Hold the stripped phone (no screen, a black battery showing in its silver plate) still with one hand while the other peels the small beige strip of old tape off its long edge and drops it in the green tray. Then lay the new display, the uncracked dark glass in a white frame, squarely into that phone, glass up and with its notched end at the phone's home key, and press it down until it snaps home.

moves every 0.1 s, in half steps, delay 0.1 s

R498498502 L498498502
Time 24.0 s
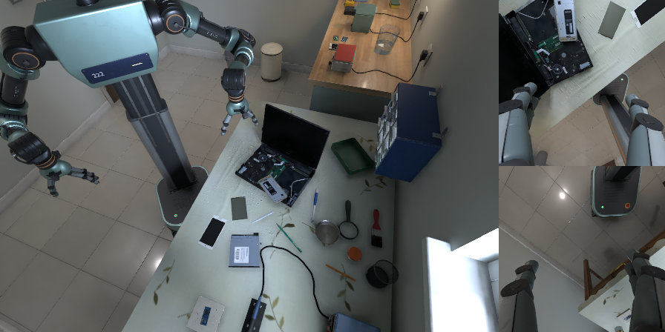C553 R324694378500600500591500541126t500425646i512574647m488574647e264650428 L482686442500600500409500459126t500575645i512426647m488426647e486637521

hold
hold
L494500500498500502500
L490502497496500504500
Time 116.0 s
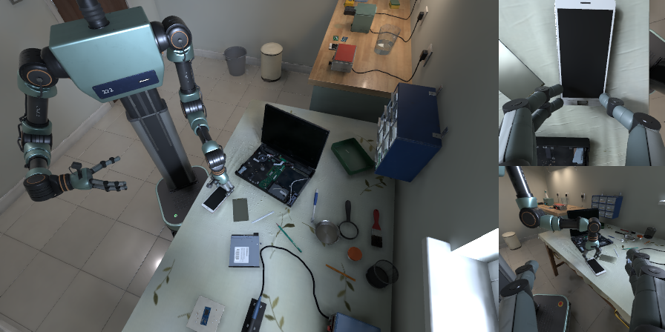C553 R371682384586528543546495412126t500425646i512574647m488574647e276675424 L456757409500600499421501562056t500537645i512463647m488463646e424689482

hold
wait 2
L494498494496500504500t500491500i500509500m500509500
L489498487493498508500t500488500i500512500m500512500
L487498485491498507500t500488500i500512500m500512500
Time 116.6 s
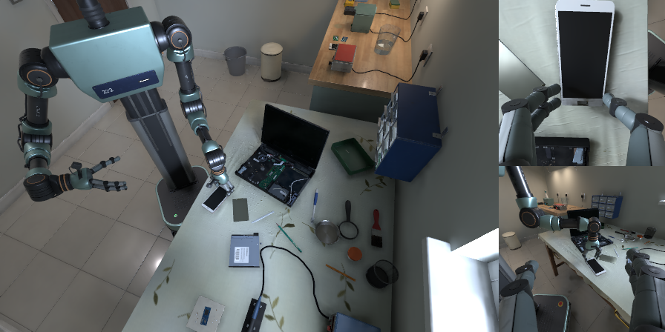C553 R371682384586528543546495412126t500425646i512574647m488574647e276675424 L456756408499600498421501562060t500539646i512462647m488462647e424689482

L487498485491500507500t500494499i500505499m500505499
L487498485491500507500t500481494i500515496m500515496
L487498485489498507500t500494499i500505499m500505499
L487498485489498507500t500485495i500512497m500512497
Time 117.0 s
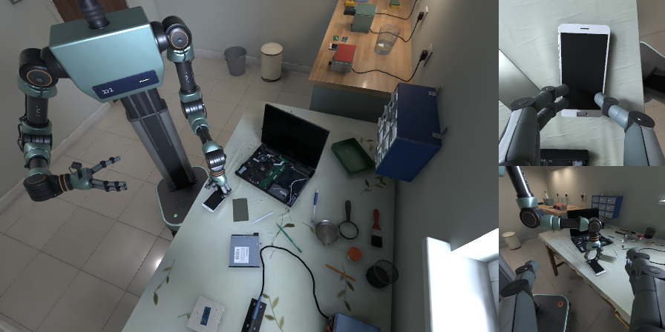C553 R370682384586528543546495412126t500425646i512574647m488574647e276675424 L453756404494600492421500561033t500525644i512475646m488474646e425689481

L489498487491498507500t500508503i500495502m500495502
L493500491
L498502498
L500504502
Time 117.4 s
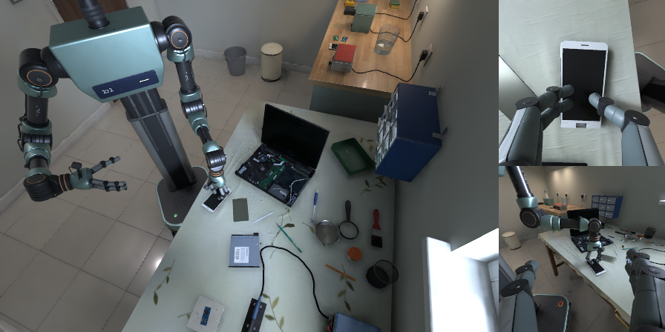C553 R371682384586528543546495412126t500425646i512574647m488574647e276675424 L450756401489599486420500560027t500522644i512478646m488478646e425689481

L500504504
hold
hold
hold
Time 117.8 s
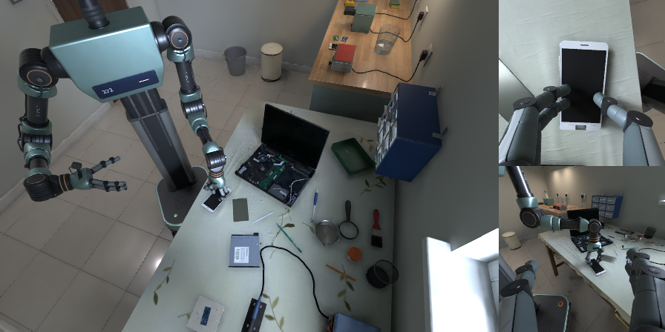C553 R371682384586528543546495412126t500425646i512574647m488574647e276675424 L450757401489599486420500560034t500526646i512475647m488475647e425689481

L500502500
L500508500
L502510502
L500514504
L500520504
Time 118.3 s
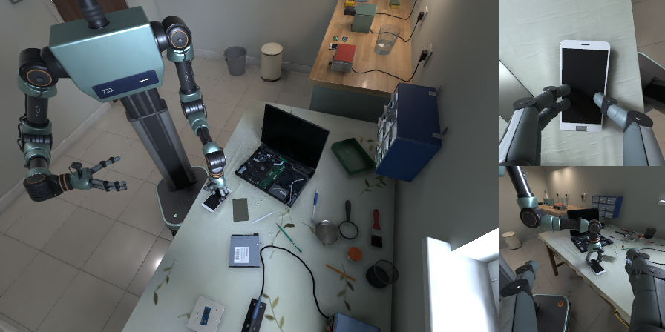C553 R370682384586528543546495412126t500425646i512574647m488574647e276675424 L450758401490598486420500560034t500526646i512475647m488476646e425689481

L500524506
L500528506m500497502
L498532506
L498534506m500496503
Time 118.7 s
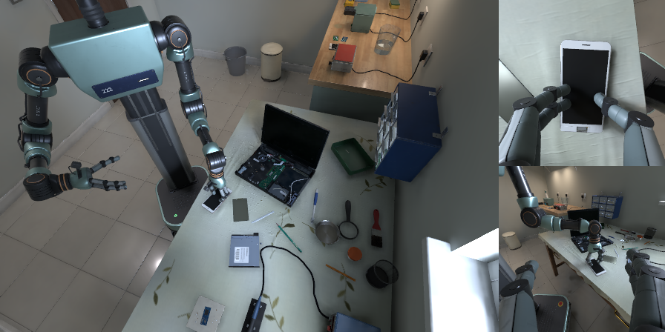C553 R370682384586528543546495412126t500425646i512574647m488574647e276675424 L451758401490598486420501560034t500527645i512475647m488477645e425689481

hold
L498536506i500501500
Lt500494499i500505499m500501501
Lt500489497i500509497m500505500
Lt500485496i500510497m500508499
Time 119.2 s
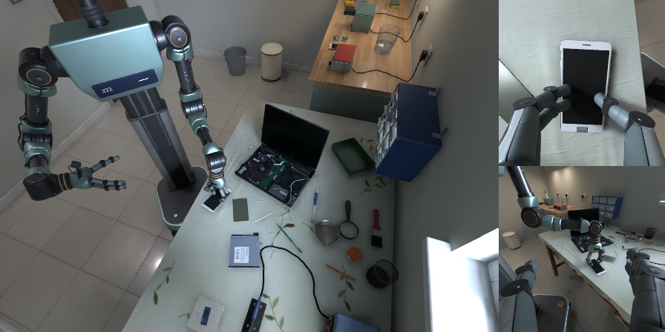C553 R370682385586528543546495412126t500425646i512574647m488574647e276675424 L451758401490599486420501560034t500527645i512476647m488477644e426689480

L497536508
Lt500496500i500501500m500505502
Lt500503503i500497501m500500504
Lt500507504i500495502m500497505
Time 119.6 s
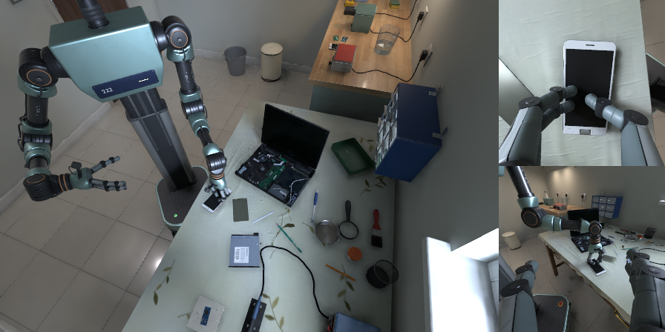C553 R370682384586528543546495412126t500425646i512574647m488574647e276675424 L451759400491599485420502560012t500513640i512485644m488483641e426689480

Lt500509504i500494502m500495505
L491526513t500510504i500494501m500494505
L491518513t500511504i500494501m500493505
L493510514
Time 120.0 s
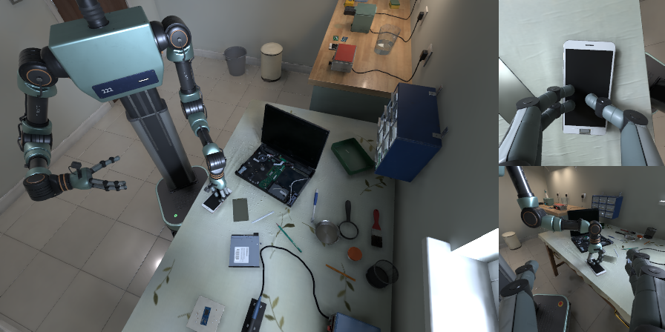C553 R370682384586528543546495412126t500425646i512574647m488574647e276675424 L451759400492599485420502560016t500515641i512480645m488482642e425689480

L495500512t500509503
L497498510i500498501m500495503
L500500506
Lt500503501i500498501m500495502
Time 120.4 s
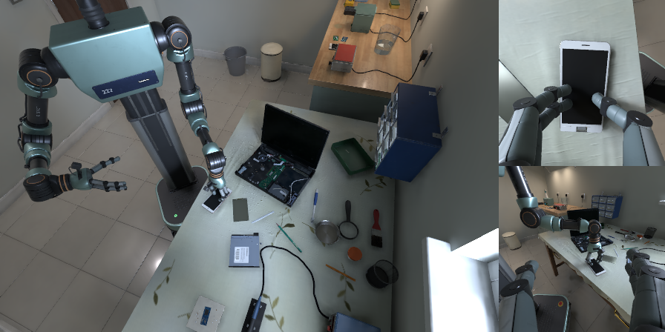C553 R370682384586528543546495412126t500425646i512574647m488574647e276675424 L450758401490599486420500560030t500524645i512476646m488478645e425689481

Lm500494502
Li500499500
L502502504m500493502
Lm500493502
R502498502 L500500502500500500500m500493502
Lm500493502
hold
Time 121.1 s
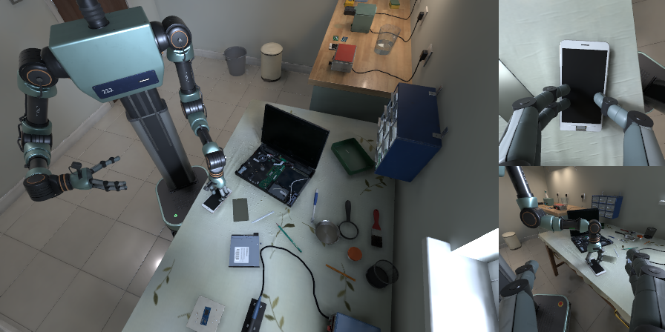C553 R371681384586528543546495412126t500425646i512574647m488574647e276675424 L450758401490599486420500560035t500527646i512475647m488474647e425689481

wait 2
L502490502t500506500i500494500m500490501
L502476502t500514500i500486500m500479500
L504464502t500516500i500483500m500483499
L504456504t500512500m500491499
